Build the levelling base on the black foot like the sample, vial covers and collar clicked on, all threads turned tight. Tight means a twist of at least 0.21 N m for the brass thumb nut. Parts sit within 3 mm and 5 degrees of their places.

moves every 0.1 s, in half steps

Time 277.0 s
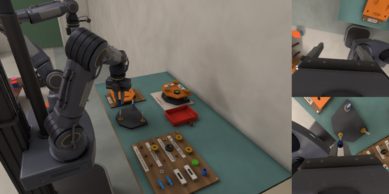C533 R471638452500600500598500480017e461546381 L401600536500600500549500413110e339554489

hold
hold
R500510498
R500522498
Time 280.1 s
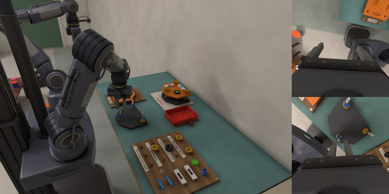C533 R473646449500600500598500478025e465548384 L401600536500600500549500413110e339554489

R558474446500512500500
R575494431500514500500
R583506423500514500500
R583504423500516500500
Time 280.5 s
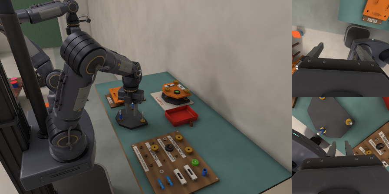C533 R489645436500600501595500469028e461547374 L401600536500600500549500413110e339554489

R583504425500516500500
R583504425500516500500
R585508423498516500500
R583508423498516498500
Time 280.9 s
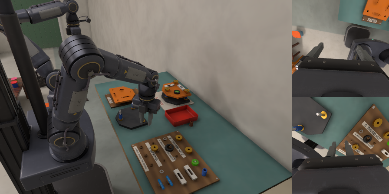C533 R506646420499600500591501458028e461548369 L401600536500600500549500413110e339554489

R583510423498516498500
R583510423500516498500
R585512423500516500500
R583512425500514500500
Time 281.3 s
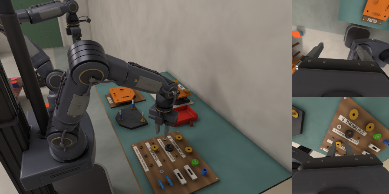C533 R523649405500600501586501448028e465550367 L401600535500600500549500413110e339554489

R583510425500514498500
R581510425500516498500
R581510425500516500500
R583512425498516500500
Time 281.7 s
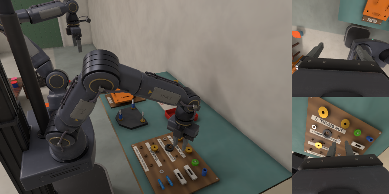C533 R540651389499600501579501439028e473556366 L401600535500600500549500413110e339554489

R581512427498516498500
R581510427500516498500
R575510429500514498500
R564510440500512498500e543546485
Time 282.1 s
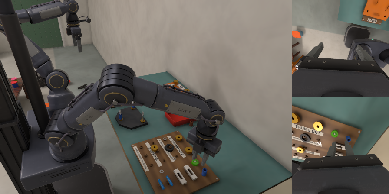C533 R556653374500600501573500431028e483564364 L401600535500600500549500413110e339554489

R541514461500508500500
R521516479
R506512494
hold
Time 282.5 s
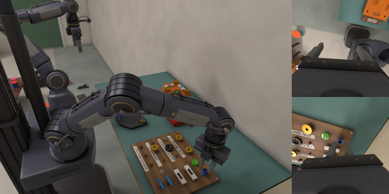C533 R561656371499600501571501429028e488570362 L401600535500600500549500413110e339554489

hold
hold
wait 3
R496496502
hold
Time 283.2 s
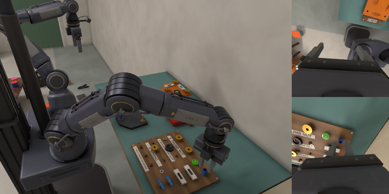C533 R560656371500600501571501429028e488570362 L401600535500600500549500413110e339554489

hold
hold
R500506498
R500514496
R498522496
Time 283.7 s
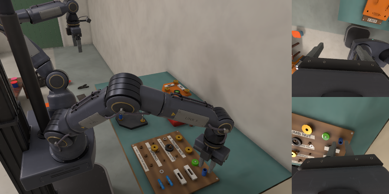C533 R560657371500600501571501429028e488570362 L401600535500600500549500413110e339554489

R498526498
R498522500
R498516500
R498506500
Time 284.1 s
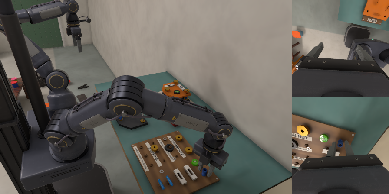C533 R560662370500600501571501429028e489572362 L401600535500600500549500413110e339554489

hold
hold
R498498500500502498486
hold
R498498500500500500500
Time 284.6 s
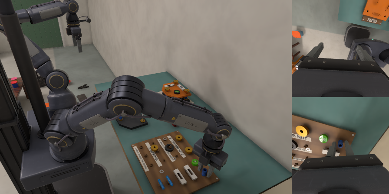C533 R560663370500600501570500429028e489571362 L401600535500600500549500413110e339554489

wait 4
R498498500500500500496
hold
hold
R498486498
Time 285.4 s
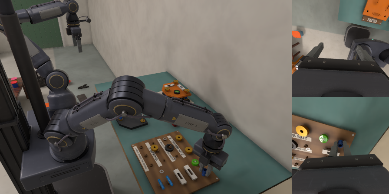C533 R560663371500600501571501429017e489572362 L401600535500600500549500413110e339554489

R498472500
R494448506
R485432517
R464438543
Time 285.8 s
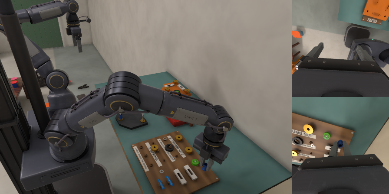C533 R559654372500600501571500429017e486568363 L401600535500600500549500413110e339554489

R443454570
R429472590
R425478593
R425484591
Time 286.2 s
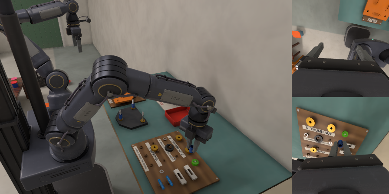C533 R547647388500600500570500429017e477559367 L401600535500600500549500413110e339554489

R425482593500498500500
R427484591
R425482595
R427484593
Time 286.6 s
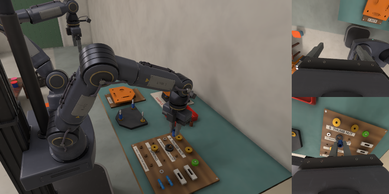C533 R532644407500600500571500430017e470553370 L401600535500600500549500413110e339554489

R425482593
R425484593
R427482591
R427484591
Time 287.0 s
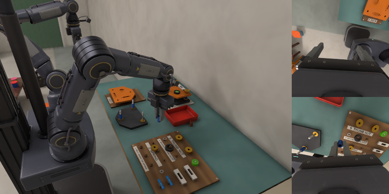C533 R517640426501600500571499430017e467550375 L401600536500600500549500413110e339554489

R427484591
R431484586
R439486576
R456498554
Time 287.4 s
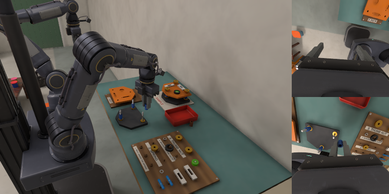C533 R503637445500600500571500430017e466549382 L401600536500600500549500413110e339554489

R477508527
R490510510
hold
hold
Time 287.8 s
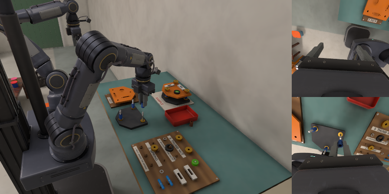C533 R500639448500600500571500430017e467549384 L401600536500600500549500413110e339554489

R498498498500498500500
hold
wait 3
R500500498
R502500496
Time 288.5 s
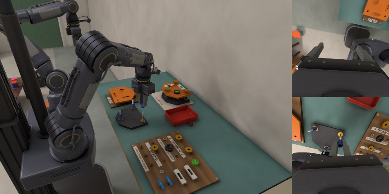C533 R500639448500600500572500430017e467549384 L401600536500600500549500413110e339554489

hold
hold
hold
R498510500e508504498
R496520500
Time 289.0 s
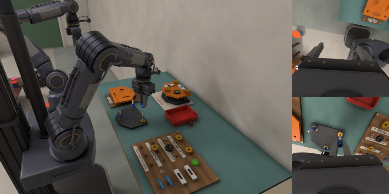C533 R500639448500600500572500430017e468549384 L401600536500600500549500413110e339554489

R496530500
R498530500
R500528498
R500522498
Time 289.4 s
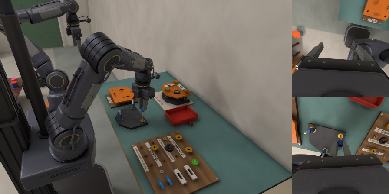C533 R500646448500600500572500430017e470550386 L401600536500600500549500413110e339554489

R500522498
R498528498
R498534498
R498536498
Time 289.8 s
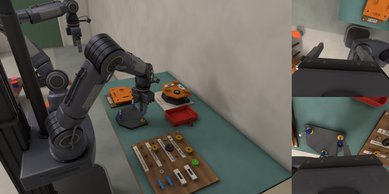C533 R500652448500600500572500430017e472552387 L401600536500600500549500413110e339554489

R500538500
R500536498
R500526498
R498518498
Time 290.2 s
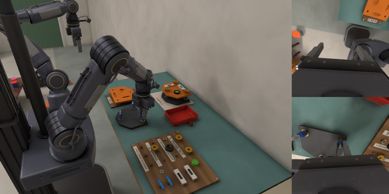C533 R500659448500600500572500430017e475554390 L401600536500600500549500413110e339554489

hold
R498502500500500500510
R500498500500500500508
hold
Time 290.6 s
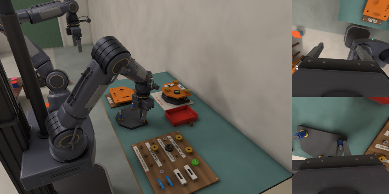C533 R500660448500600500572500430017e476554390 L401600536500600500549500413110e339554489

hold
R498500498
hold
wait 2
R498486498
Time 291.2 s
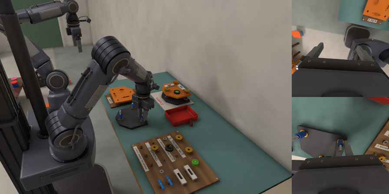C533 R500660448500600500572500430025e476554390 L401600536500600500549500413110e339554489

R500470498
R500448500
R498432502
R490434514500492500500
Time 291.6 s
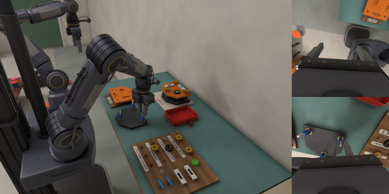C533 R500651448500600500572500430025e472552387 L401600536500600500549500413110e339554489

R483448529500482500521
R476474545500470500500
R472494555500464500500
R468504563500462500500
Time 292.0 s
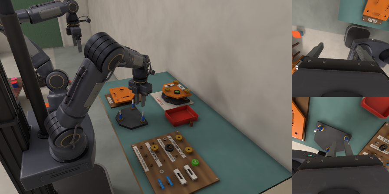C533 R495644457500600500583500445030e472551391 L401600536500600500549500413110e339554489

R470504561500462500500
R468504561502462500500
R468502561502462500500
R468500561500462500500
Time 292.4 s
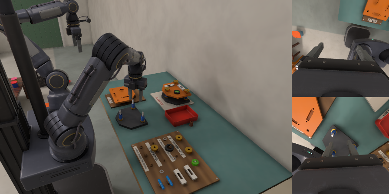C533 R489645470500600500595500469046e475554400 L401600536500600500549500413110e339554489

R470498561500462500500e516522547
R470500561500462500500
R470502559502462500500
R468502561502462500500
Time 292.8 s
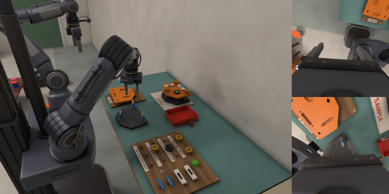C533 R483645483500600500600500496046e478559410 L401600536500600500549500413110e339554489

R468502561502462500500
R470506561500462500500
R470508561500462500500
R468508559500462500500
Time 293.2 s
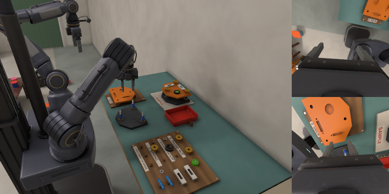C533 R477647496499600500597501523046e478564421 L401600536500600500549500413110e339554489

R470508559502462498500
R468508561502462500500
R468508559502462500500
R470510559500462500500
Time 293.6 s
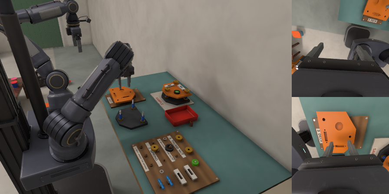C533 R470649509499600500587501549046e476571433 L401600536500600500549500413110e339554489

R470510559500464500500
R468510561502462500500
R470510557502464500500
R479514539502474498500
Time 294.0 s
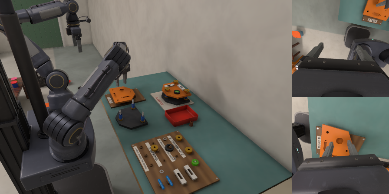C533 R465651521499600500572501570046e471578444 L401600536500600500549500413110e339554489

R487516522500478498500
R496510508502454500500
R498504502500420500500e514520502
R500500498500400500500
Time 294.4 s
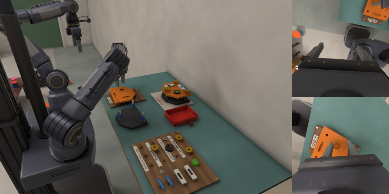C533 R463654524500600500544500590046e471582447 L401600536500600500549500413110e339554489

R498498496500396500500
R500498496500396500500
R500498498500402500500
R500498498502436500500
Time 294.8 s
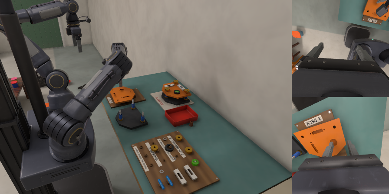C533 R463654524500600499473501596046e474585448 L401600536500600500549500413110e339554489

R500498498502474500500
hold
R498498498
hold
hold
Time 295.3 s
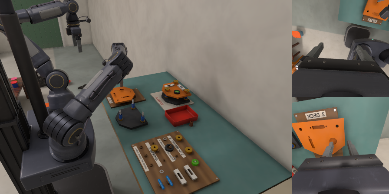C533 R463653524500600500463500593046e474585447 L401600536500600500549500413110e339554489

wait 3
R498508496
R500520496
R500528498
R500528498
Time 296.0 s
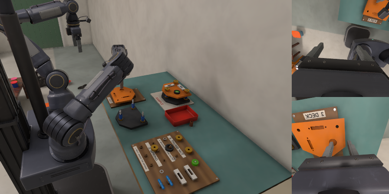C533 R463657524500600500463500593046e475587447 L401600536500600500549500413110e339554489

R498522498
R500516498
hold
hold
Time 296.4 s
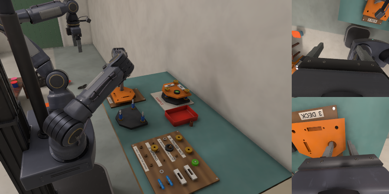C533 R463661524500600500463500593046e475588448 L401600536500600500549500413110e339554489

R498498498
hold
R498498498500500500476
hold
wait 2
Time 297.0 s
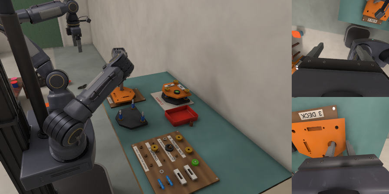C533 R463661524500600500463500593034e475588448 L401600536500600500549500413110e339554489

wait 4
R498492496
R498484496e504502498
R500472498e500498498
R502464498
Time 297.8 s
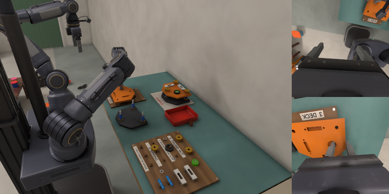C533 R463659524499600501463499593034e476588447 L401600536500600500549500413110e339554489

R500460496
R498468496496500500500
R498482496
R498492498
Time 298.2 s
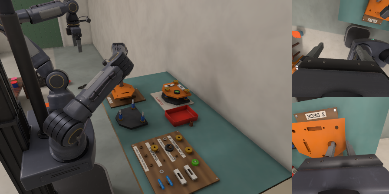C533 R463653524499600500463500593034e475586447 L401600536500600500549500413110e339554489

hold
hold
R502482494498504498500
R506468492496510498500
R516456487496522498500
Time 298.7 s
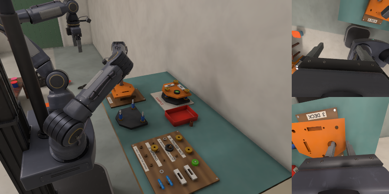C533 R464651524500600499466500594034e474585447 L401600536500600500549500413110e339554489

R523456481498530498500
R529464477498536498500
R529476475498538500500
R529486475498540500500
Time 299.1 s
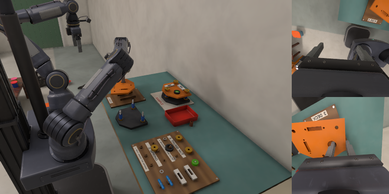C533 R468645521500600499486501599034e475581443 L401600536500600500549500413110e339554489

R529492473498540500500
R527494469498538500500
R527494467498538500500
R527496465496540500500
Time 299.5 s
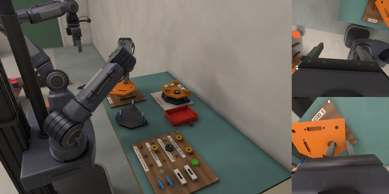C533 R475644515500600500518500598034e478577437 L401600536500600500549500413110e339554489

R527496465496540500500
R527494465498540500500
R527494463498538502500e517490465
R525494461498538502500
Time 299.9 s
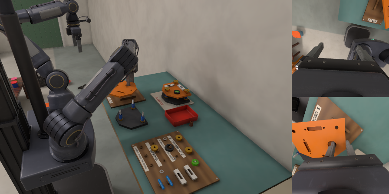C533 R481644508500600500545500589034e481574431 L401600536500600500549500413110e339554489

R523496459498538500500
R521496459498540500500
R522496457498540502500
R522496455498540502500
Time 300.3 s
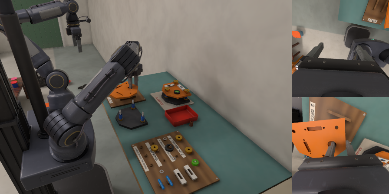C533 R486644501500600499568500573034e483570424 L401600536500600500549500413110e339554489

R520494453498540502500
R518494453498540502500
R516494455498538502500
R516496453498538502500
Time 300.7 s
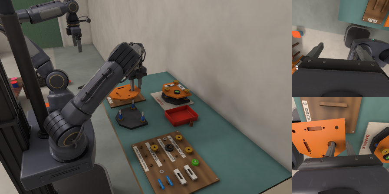C533 R490644492500600499586500551034e483566416 L401600536500600500549500413110e339554489

R514496452500538502500
R512496452500538504500
R510494452500540504500
R508494450498540502500
